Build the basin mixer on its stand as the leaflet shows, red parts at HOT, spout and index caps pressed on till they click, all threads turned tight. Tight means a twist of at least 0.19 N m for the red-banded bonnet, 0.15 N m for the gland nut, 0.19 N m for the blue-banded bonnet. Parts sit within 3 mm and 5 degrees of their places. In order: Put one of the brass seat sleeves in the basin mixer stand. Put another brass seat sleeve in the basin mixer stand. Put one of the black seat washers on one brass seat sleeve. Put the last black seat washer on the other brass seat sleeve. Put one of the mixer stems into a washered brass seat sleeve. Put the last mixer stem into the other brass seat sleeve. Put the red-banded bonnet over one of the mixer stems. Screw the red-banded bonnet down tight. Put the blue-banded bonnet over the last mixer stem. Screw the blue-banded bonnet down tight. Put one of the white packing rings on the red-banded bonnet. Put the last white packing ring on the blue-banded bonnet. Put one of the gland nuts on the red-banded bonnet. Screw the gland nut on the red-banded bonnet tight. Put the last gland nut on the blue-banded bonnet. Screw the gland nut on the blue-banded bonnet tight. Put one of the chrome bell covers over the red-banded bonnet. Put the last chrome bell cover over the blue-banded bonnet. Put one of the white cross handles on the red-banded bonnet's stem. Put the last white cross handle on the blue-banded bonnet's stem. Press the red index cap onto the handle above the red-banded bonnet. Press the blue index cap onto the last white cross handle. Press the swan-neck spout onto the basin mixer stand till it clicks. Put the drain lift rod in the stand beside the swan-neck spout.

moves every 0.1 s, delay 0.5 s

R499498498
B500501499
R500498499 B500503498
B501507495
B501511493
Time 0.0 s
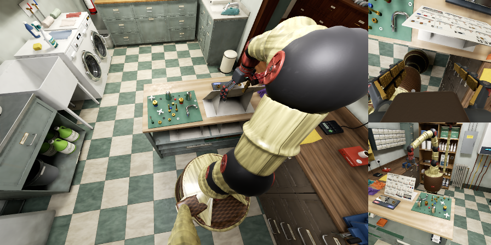C560 R574639376500600501593500537132e546530284

B501514490
B501518488
B502521485
R499499498 B502525483
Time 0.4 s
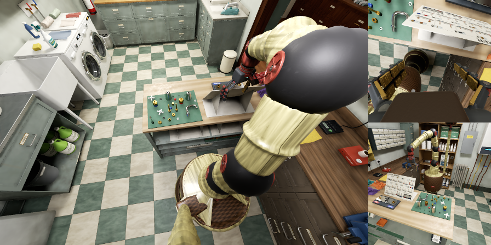C560 R574639376500600501593500537132e545530284

B502528481
B503531479
B503535476
B503538474
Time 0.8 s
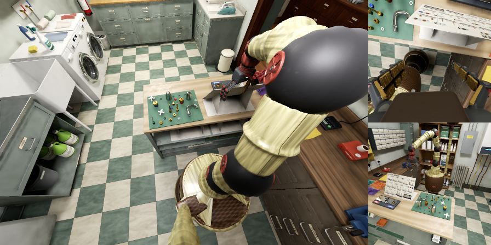C560 R574638376500600501593500537132e546530284

B504541472
B505544470
B505546468
B505549466
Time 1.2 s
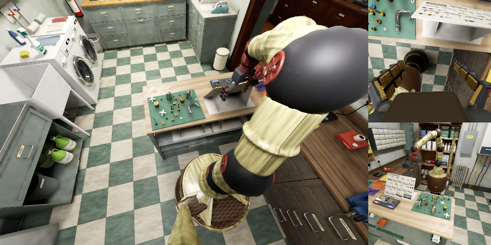C560 R574639376500600501593500537132e546530284

B505552464
B505555462
B506557461
B506559459
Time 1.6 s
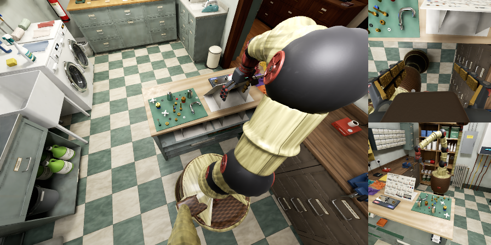C560 R574639376500600501593500537132e547530285

B506561457
B507564456
B508566455
B508567454
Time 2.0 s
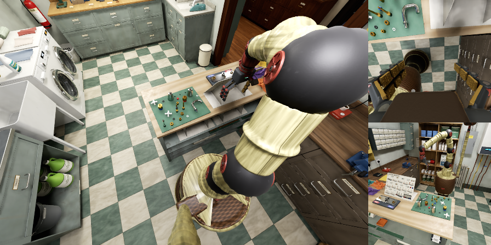C560 R574639376500600501593500537132e548530285

B507568453
B507570452
B508571451
B509572450
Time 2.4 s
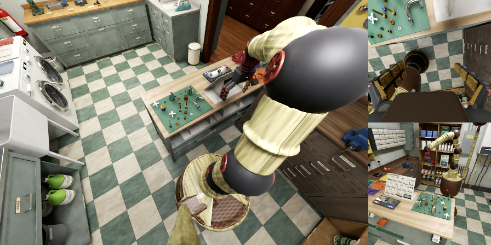C560 R574639376500600501593500537132e548530285

B509574449
B508575448
B508575448
B509575448
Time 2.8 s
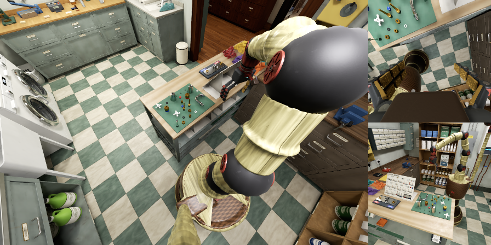C560 R574639376500600501593500537132e548530285

B509575448
B509576448
B509576448
B509575448
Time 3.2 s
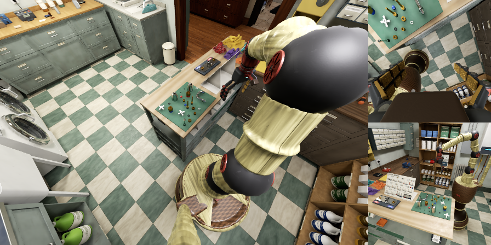C560 R574639376500600501593500537132e549530286

B509575448
B508575448
B508574449
B508573450
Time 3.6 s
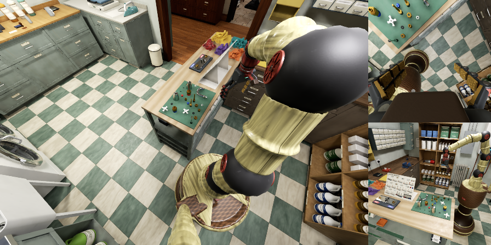C560 R574639377500600501593500537132e549530286

B508572451
B508571451
B508569452
B508568453
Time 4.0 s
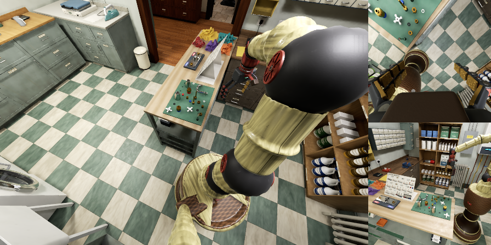C560 R574639377500600501593500537132e549530286

B508566454
B507564456
B507562457
B506561458
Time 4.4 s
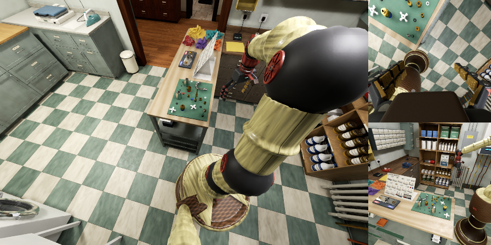C560 R574639377500600501593500537132e549530286

B506558460
B506556462
B506553463
B505551465
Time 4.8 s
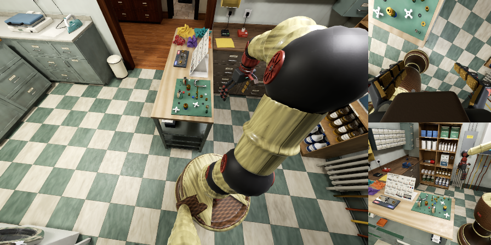C560 R574639376500600501593500537132e549530285

B504548467
B504545469
B504542471
B504539473
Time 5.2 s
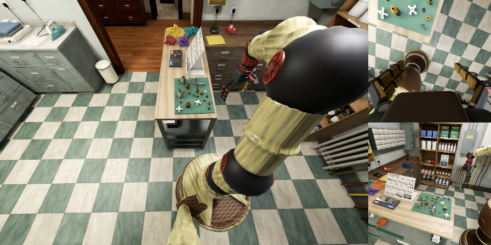C560 R574639376500600501593500537132e548530285

B504536475
B503533477
B502530479
B502527482
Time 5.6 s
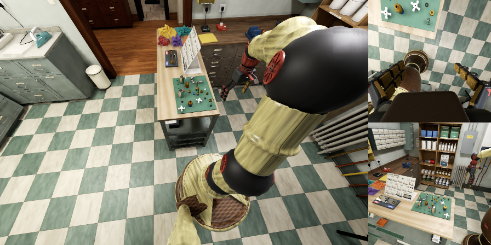C560 R574638376500600501593500537132e548530285

B502523485
B502519487
B501516489
B501513491
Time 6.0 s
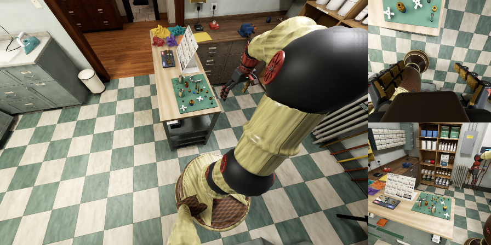C560 R574639376500600501593500537132e547530284

B501509493
B501505496
hold
hold
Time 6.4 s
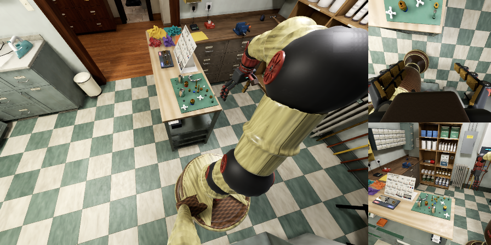C560 R575638376500600501593500537132e547530284

hold
hold
hold
hold
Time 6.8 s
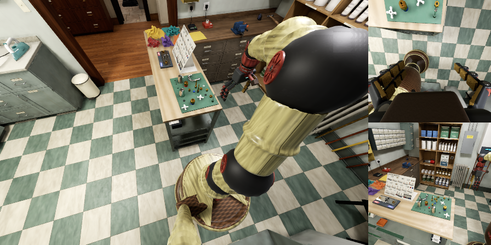C560 R575638376500600501593500537132e546530284

B501502498
B501506495
B502510492
B504514488
B505518485
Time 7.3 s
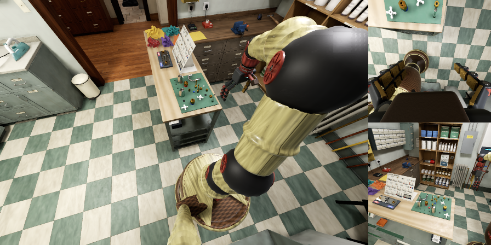C560 R574639376500600501593500537132e545530284

B505521482
B506525479
B508529475
B509532472
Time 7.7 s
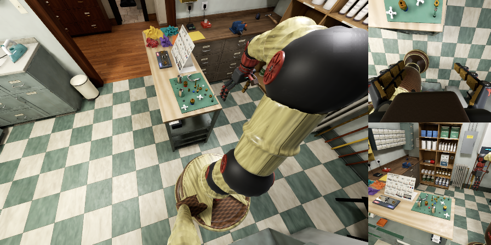C560 R574639376500600501593500537132e545530284

B510535469
B511539467
B512543464
B512546461
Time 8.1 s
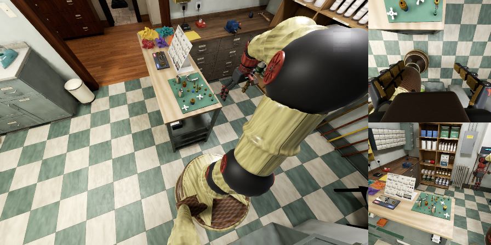C560 R574639376500600501593500537132e546530284

B513548458
B515551456
B516554454
B516556452
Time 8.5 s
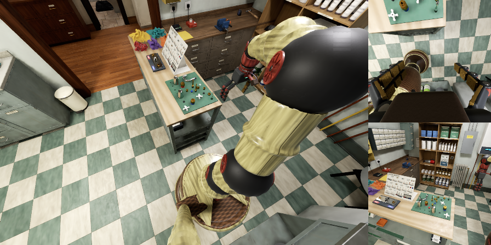C560 R574639376500600501593500537132e547530284

B517559449
B518561447
B519563446
B519565444
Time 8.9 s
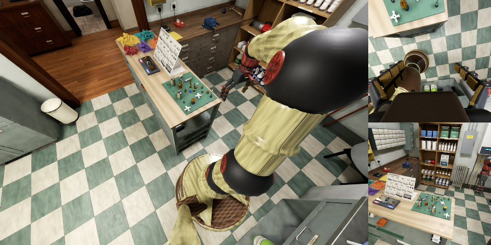C560 R574639376500600501593500537132e547530285

B520566442
B520568441
B521569441
B521570440
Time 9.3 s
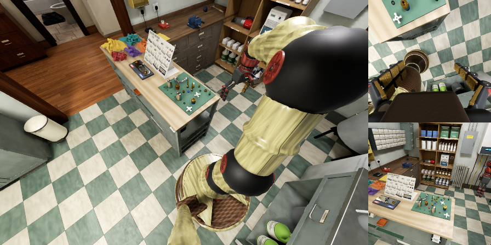C560 R574639377500600501593500537132e545530284

B521571439
B522572438
B522572437
B522572437
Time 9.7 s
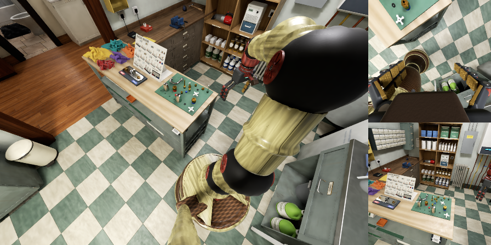C560 R574639377500600501593500537132e549530285

B522572438
B522572438
B522572438
B522572438
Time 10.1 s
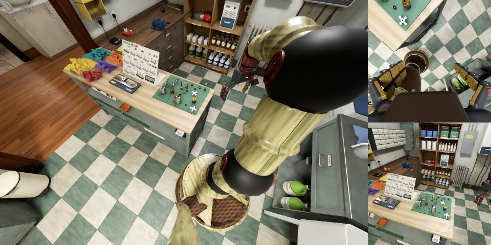C560 R574639377500600501593500537132e549530285

B521571439
B521569440
B521568441
B520567442
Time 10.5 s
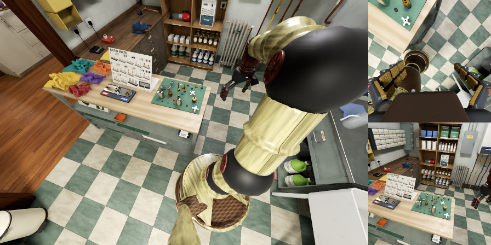C560 R574639377500600501593500537132e549530285

B519566443
B519564445
B518562447
B517559449
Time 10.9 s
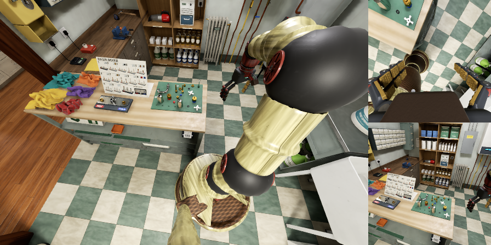C560 R574638377500600501593500537132e549530285

B517557451
B516555453
B515552455
B514549457
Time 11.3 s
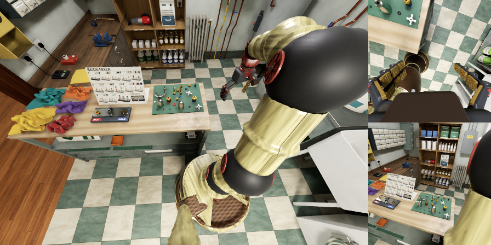C560 R574638377500600501593500537132e549530285

B513547460
B512544462
B512540465
B511537468
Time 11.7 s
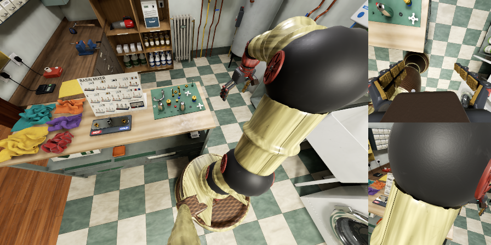C560 R574639376500600501593500537132e548530285

B509534471
B508530474
B507526478
B506523481
